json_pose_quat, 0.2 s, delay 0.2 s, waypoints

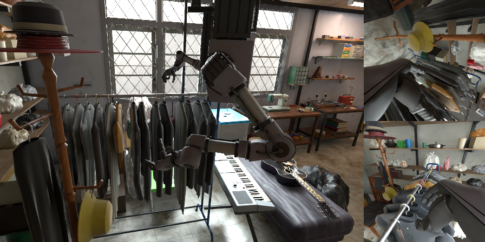R 412 -604 1449, -17 56 -81, 92 39 8, 40, tips 15 19 124, 23 74 125, 5 74 125, -11 40 66, -27 37 59. L 297 185 1243, 64 -76 15, -46 -21 86, 96, tips 15 12 123, 26 -105 124, 5 -106 125, -16 -106 122, -40 -102 103. Base. Camera 37 1026 1702, 15 -93 -33, -98 -17 3
{"right": {"position": [0.412, -0.604, 1.449], "rotation": [0.234, -0.515, -0.800, -0.201], "gripper": 0.040, "thumb": [0.015, 0.019, 0.124], "index": [0.023, 0.074, 0.125], "middle": [0.005, 0.074, 0.125], "ring": [-0.011, 0.040, 0.066], "little": [-0.027, 0.037, 0.059]}, "left": {"position": [0.297, 0.185, 1.243], "rotation": [0.625, 0.648, 0.063, 0.431], "gripper": 0.096, "thumb": [0.015, 0.012, 0.123], "index": [0.026, -0.105, 0.124], "middle": [0.005, -0.106, 0.125], "ring": [-0.016, -0.106, 0.122], "little": [-0.040, -0.102, 0.103]}, "base": [0.000, 0.000, 0.000]}

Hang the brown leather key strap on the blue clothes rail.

{"done": true}
